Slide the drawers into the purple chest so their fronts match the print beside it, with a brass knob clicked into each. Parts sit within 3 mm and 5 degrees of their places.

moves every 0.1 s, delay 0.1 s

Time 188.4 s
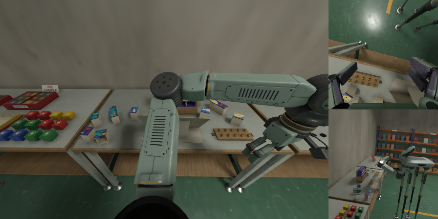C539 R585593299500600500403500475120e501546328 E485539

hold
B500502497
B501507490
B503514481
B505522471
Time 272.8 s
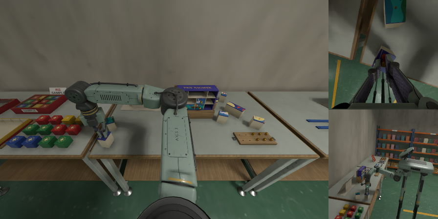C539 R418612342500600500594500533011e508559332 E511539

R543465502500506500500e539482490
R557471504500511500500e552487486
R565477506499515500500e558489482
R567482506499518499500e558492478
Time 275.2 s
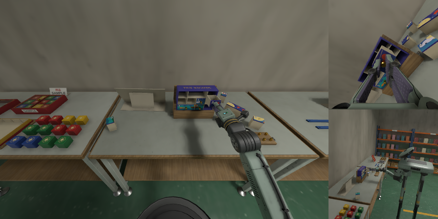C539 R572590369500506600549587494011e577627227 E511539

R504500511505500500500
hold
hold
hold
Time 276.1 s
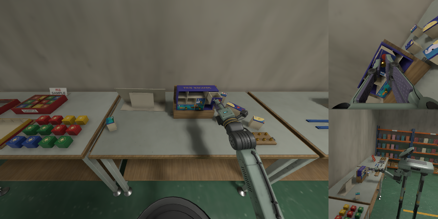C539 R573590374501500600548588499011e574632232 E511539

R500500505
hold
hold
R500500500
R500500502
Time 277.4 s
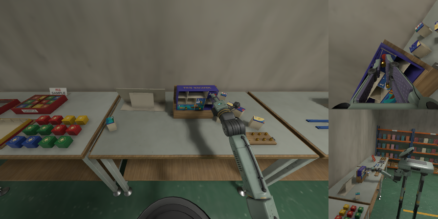C539 R573590392502500600548588499011e576630249 E511539

R500500506
hold
R500500503
hold
R500500503500500500515
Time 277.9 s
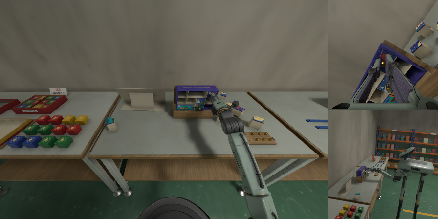C539 R573590393502500600548588499011e576630250 E511539

R500500502
R499500500
R499500499
hold
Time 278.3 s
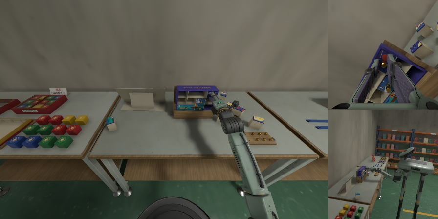C539 R573590393502500600548588499023e576630250 E511539

hold
hold
hold
R500500490
R501501481
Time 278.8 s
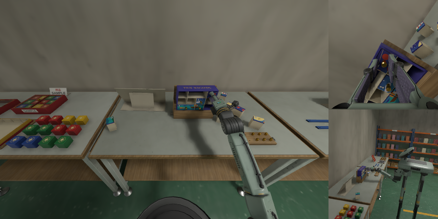C539 R573590392502500600548588499026e576630250 E511539

R505504473497500504500
R511509470492500509500
R520517469485501516500
R530524469478503521500
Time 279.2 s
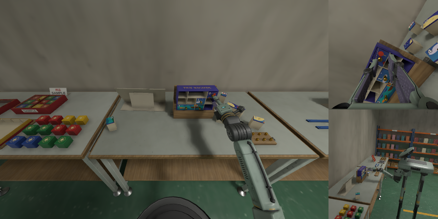C539 R576593381502507600541591493026e577630241 E511539

R535527472473505524500
R539526473471508525500
R540525475470511524500
R543524476469513523500
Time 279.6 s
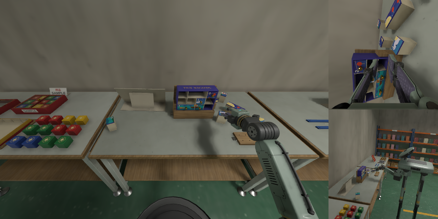C539 R591604369502543590506590457026e582617232 E511539

R542522477469515521500
R544520477469518519500
R544518476469520517500e511453525
R545517476468522515500e508452532
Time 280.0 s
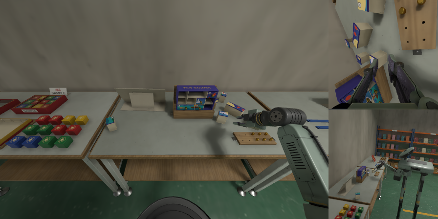C539 R608613360501577563469561427026e589600237 E511539

R546514475469523512500e504455538
R545513475469524509500
R540513476471525506500
R531514480474524503500
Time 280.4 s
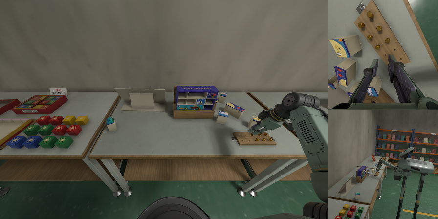C539 R626619349499597525437519425026e591583252 E511539

R519514487480519501500
R509513494487512500500
R503509498493506499500
hold
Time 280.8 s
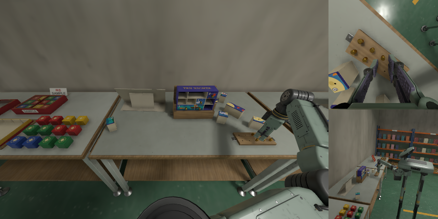C539 R633624345499600501421500439026e588577266 E511539

hold
hold
R500508501
R500515501
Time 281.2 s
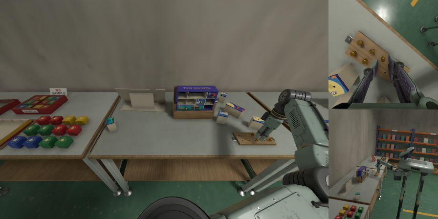C539 R633625344500600500420500440026e588577268 E511539

R500517501
R500514500
R500510500
R501505500
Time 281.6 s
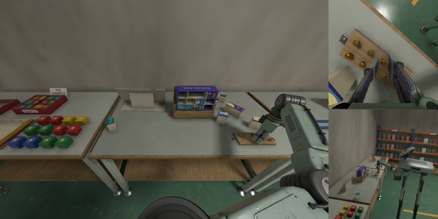C539 R633631345500600500420500440026e588581267 E511539

hold
hold
R500500500500500500474
hold
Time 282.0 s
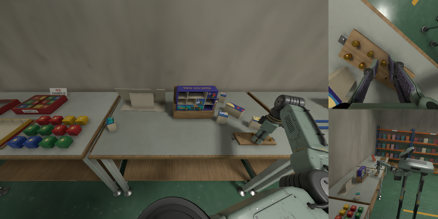C539 R633632345500600500420500440026e588581267 E511539

hold
hold
hold
hold
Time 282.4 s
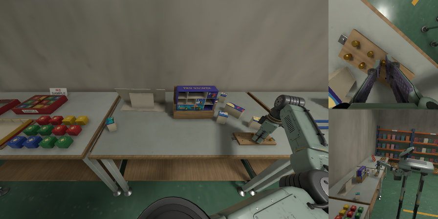C539 R633632345500600500420500440011e588581267 E511539

hold
hold
R500493500e500493499
R497484500
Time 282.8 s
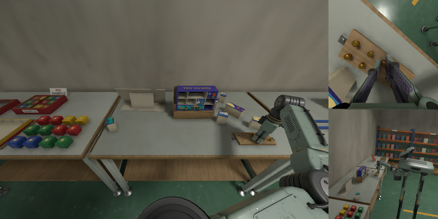C539 R633631345500600500420500440011e588581267 E511539

R487474501500499500500
R472472503500497500500
R454474505500494500500e503491486
R439480507500492501500e502494486
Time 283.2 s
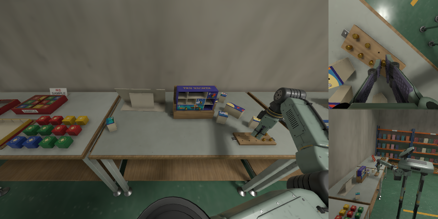C539 R626622346501600500422501438011e588577265 E511539

R430485508500489501500e502492490
R429490508499487501500e500486494
R429492507499486501500e499487499
R428494507500485502500e498494506
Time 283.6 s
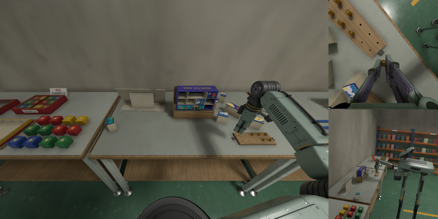C539 R598616349502600500433501426011e589573261 E511539

R427494509500484502500e497497511
R427494509500484501500e494483516
R428495509500485501500e492479520
R427495508500485501500e491485524
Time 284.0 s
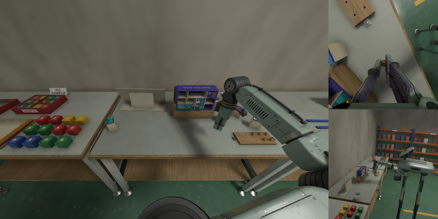C539 R565612353501600500453501412011e587565266 E511539

R429496508499485501500e490495530
R429496509500485501500e487496535
R428496509500484501500e484495538
R429496508500485501500e481495539
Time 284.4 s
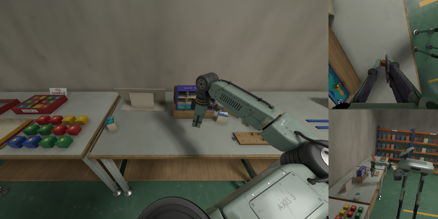C539 R539611356501600500470500405011e584563276 E511539

R428496509500485501500e476495543
R427496509500485501500e472496545
R428496509500485500500e468495545
R429496508500485500500e464496544
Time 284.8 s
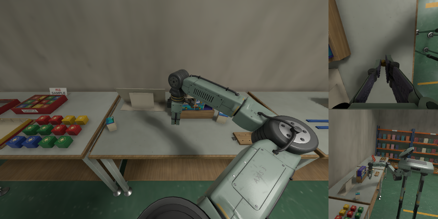C539 R510609359500600500491500400011e574561293 E511539

R429497509500485501500e459495543
R428497509500484501500e455496541
R429496509501485501500e452497538
R429496508501485501500e448497535
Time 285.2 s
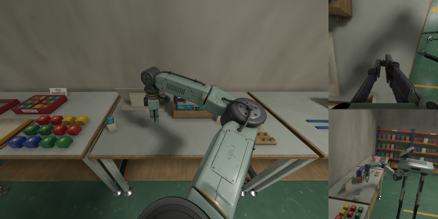C539 R481608363500600499513499401011e557559312 E511539

R430496509501485500500e446498531
R429497509501485500500e440499529
R429498510501485500500e438500524
R430498510500485501500e435501520
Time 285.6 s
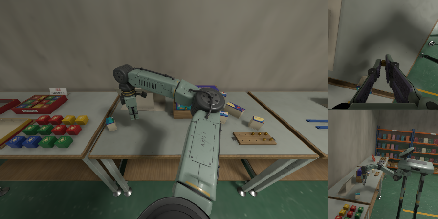C539 R448606368501600500536499407011e528558328 E511539

R429498510500485501500e435502514
R430500510501486501500e432503510
R438504509501489501500e438506505
R448507508501491501500e446506501
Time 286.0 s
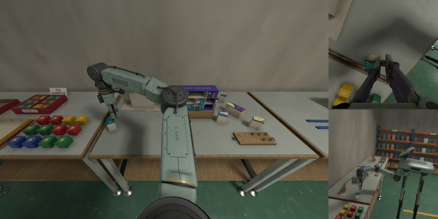C539 R420606371501600499553499415011e500559333 E511539

R465510506501494501500
R481510505
R494508503
R499503501500500500500
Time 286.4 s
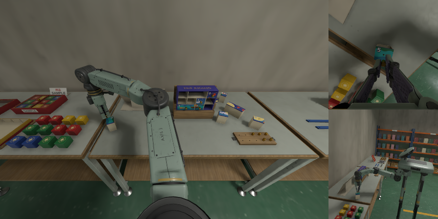C539 R410610373500600500558500418011e490561333 E511539

R501500501
hold
R501501501
R505504502
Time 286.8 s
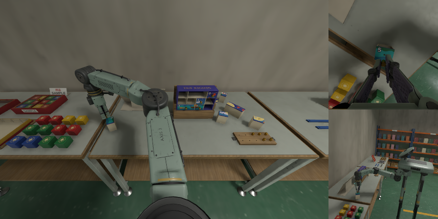C539 R410610373500600500558500418011e489562333 E511539

R509507504
R508509503
R503510501
R500510500
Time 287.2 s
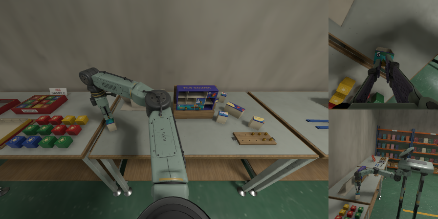C539 R412613374500600500558500418011e492563333 E511539

R500510500
hold
hold
hold
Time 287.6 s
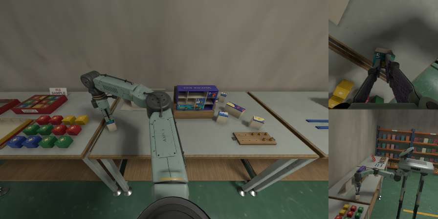C539 R412616374500600500558500418011e492565334 E511539

hold
R500500500
R500502500
R500505500
R500508500
R500512500
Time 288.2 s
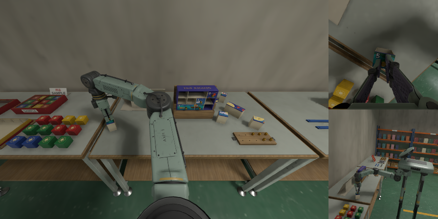C539 R412616374500600500558500418011e492565334 E511539

R500513500
Re502502500
hold
hold
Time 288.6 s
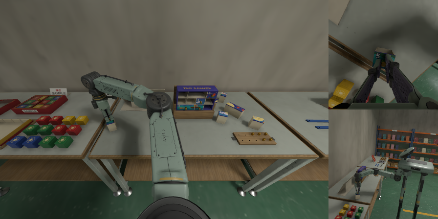C539 R412617375500600500558501418011e492566334 E511539

R500500500
R502487500
R514474500500498500500
R529468500500496500500e525483498
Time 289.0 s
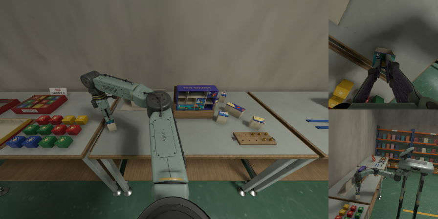C539 R412615374500600500558500418011e492564333 E511539

R548475500500493500500e545484497
R561484499501489500500e559490495
R571490498504485499500e570495491
R573494497508482499500e574498485
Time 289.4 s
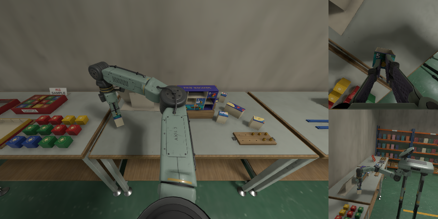C539 R429605374500600501565501424011e509558332 E511539

R572497497513480499500e576498477
R573499497518479498500e580499467
R573499496521479497500e580503458
R571501495523479497500e578509449
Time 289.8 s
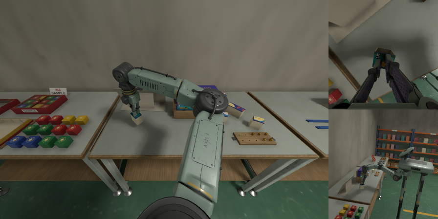C539 R459603372499598519583512446011e541558322 E511539

R570502495523480497500e575516440
R571503495524481496500e571523430
R572503495524483495500e564532422
R570504494524486494500e555537414
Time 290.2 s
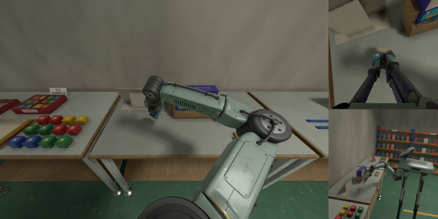C539 R488604370493586550595521478011e572564298 E511539

R571505494525488493500e543543408
R572505493525489493500
R570506493525492492500
R571508493526494491500
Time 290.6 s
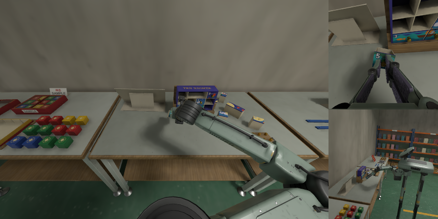C539 R516606368488565575599515503011e589582261 E511539

R570509494525497490500
R572510495525499489500
R572512498525501488500
R568513501524503488500e479535461
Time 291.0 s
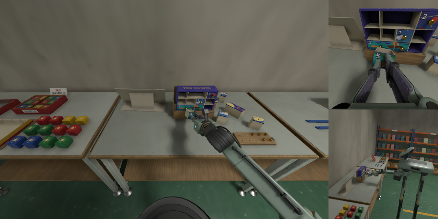C539 R546609365491536593599498511011e586602226 E511539

R559513508521504490500e483535484
R546512515517504493500e485540502
R528509519512504496500e487539513
R512505517508503498500e491530515
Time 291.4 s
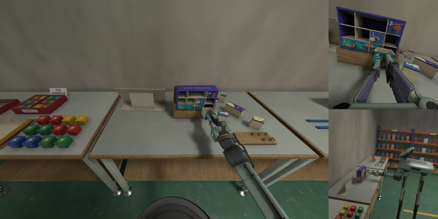C539 R572615369498505600598480503011e578619218 E511539

R503500510
hold
hold
hold
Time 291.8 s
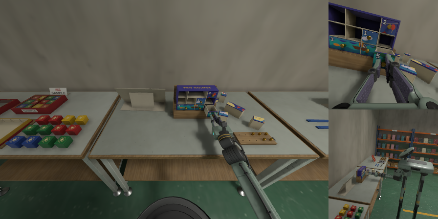C539 R574615372501501600598479500011e577622221 E511539

hold
R499500503501500502500
R498500506
R498500509501500502500
R500500508
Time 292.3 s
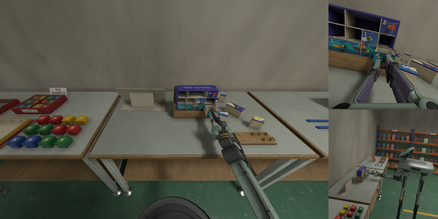C539 R573615373500500600598481500011e577624222 E511539

R500500505
hold
hold
R500499500
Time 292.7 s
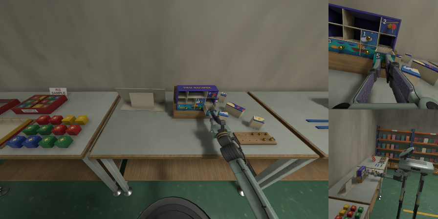C539 R573615375501499600598482499011e577625224 E511539

hold
hold
R500500509
R500500518
R500500525
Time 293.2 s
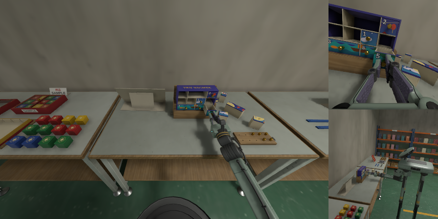C539 R573615376501500600598482499011e577625225 E511539

R500500527
R500500526
R500500523
R500500517
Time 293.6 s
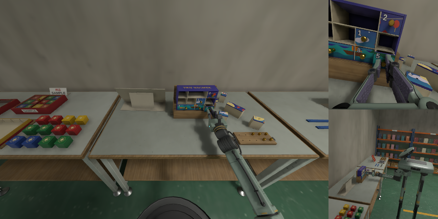C539 R573615387500500600598482500011e579625236 E511539

R500500512
R500500507
R500500503
hold
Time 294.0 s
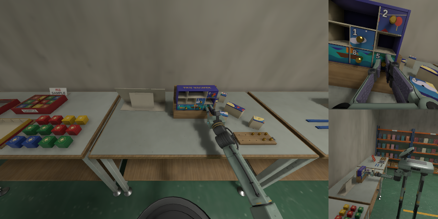C539 R573615392500500600598482499011e579626241 E511539

hold
R500500501500500500510
R500500500
hold
hold
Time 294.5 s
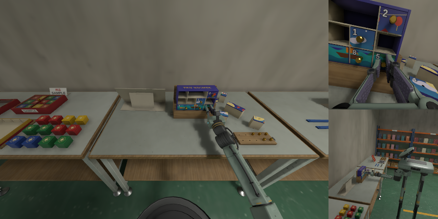C539 R573615392500500600598482499016e579625241 E511539

hold
hold
hold
R500500491500500500505
R500500481
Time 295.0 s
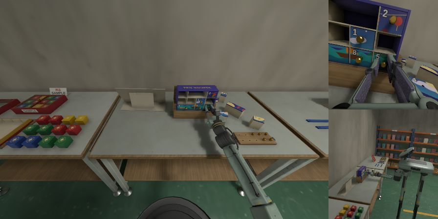C539 R573615392500499600598482499021e579625241 E511539

R500500471497502501500e499496472
R499501467492503503500e503486469
R498501460485505507500e510468465
R497502455479507511500e515450465
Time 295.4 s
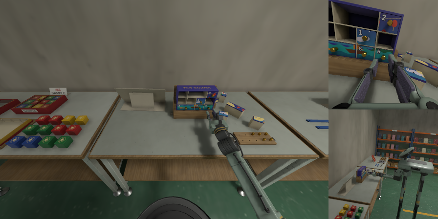C539 R573615380504506600599484497026e579624231 E511539

R495504451474509514500e516437469
R495506449471511515500e514429475
R494507449469511515500e511425482
R494507449469511516500
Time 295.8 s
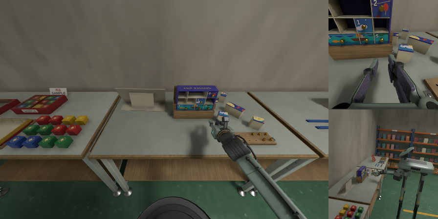C539 R571617359512542590599501486026e584602218 E511539

R493507449470510515500
R493507448469510515500
R493507449470509513500
R492507450470508512500
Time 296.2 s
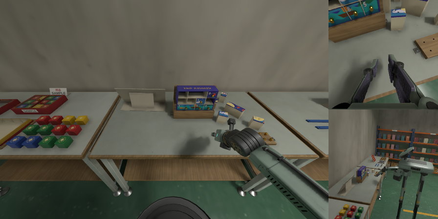C539 R568620339510577563594513469026e585575213 E511539

R492507449469507511500
R493506450469506509500e496467510
R494506455471505506500e497469514
R495505460473505504500e498473517
